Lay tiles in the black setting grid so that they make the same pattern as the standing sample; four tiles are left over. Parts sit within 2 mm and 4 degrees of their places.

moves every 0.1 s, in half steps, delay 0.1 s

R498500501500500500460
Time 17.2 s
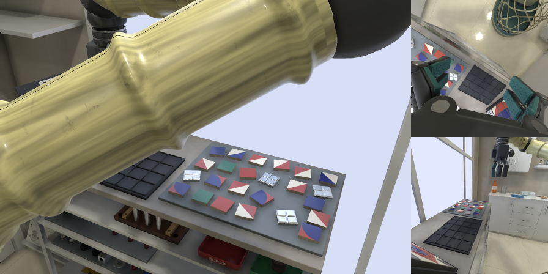C530 R454581422501600500401501516112e527508328

R506504500500496500460
R516510498500492500460
R538520499500482500460
R561532499500470500480
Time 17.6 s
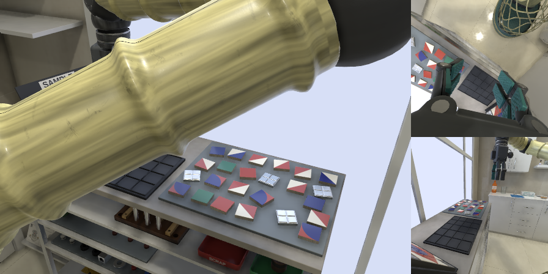C530 R458583422501600500400501509072e529511326

R584546497500460500500
R599556497502452499500e538588452
R606560497502448499500e534592449
R609562496499446498500e528590454
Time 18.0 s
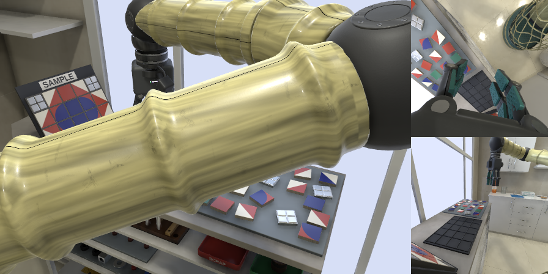C530 R479595421500600500403500474055e537529316

R610560498501446497500e521582454
R608560498501446497500
R607560496501446497500
R609560496501446497500
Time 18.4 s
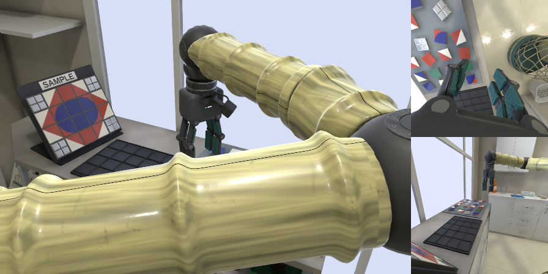C530 R504608421499600500422500438055e540546306

R610560498501448497500
R608560498501448497500
R606560499501446497500
R606562497501448497500
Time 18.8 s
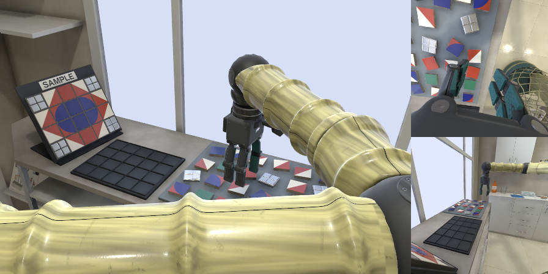C530 R528622420499600500453499412055e541555301

R595558497501452497500
R582554497501458497500
R566544501501464497500
R548538502501472497500
